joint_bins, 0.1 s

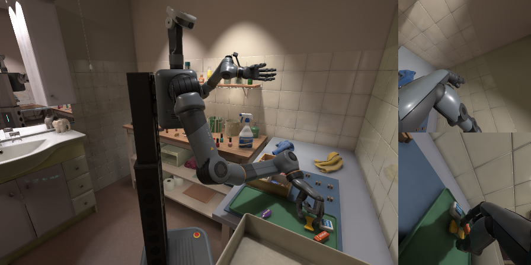R joints 10 29 -28 84 -21 -97 70, 498 -409 43, -31 -40 -86, 61 -78 15, 16, tips 16 24 124, 25 68 125, 6 44 75, -13 40 67. L joints 39 62 -10 137 -147 64 -21, 532 66 568, 59 -79 14, -79 -54 30, 96, tips 17 13 122, 29 -106 123, 6 -107 125, -18 -107 121. Torso joints 764. Base. Camera 32 -875 552, 13 94 -32, 99 -14 -1

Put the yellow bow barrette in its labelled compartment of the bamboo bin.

128 127 127 125 128 130 129 42 128 128 128 128 128 128 128 128 128 128 128 128 128 128 128 128 128 128 128 255 128 128 128 128 128 128 128 128 128 128 128 128 128 128 128 128
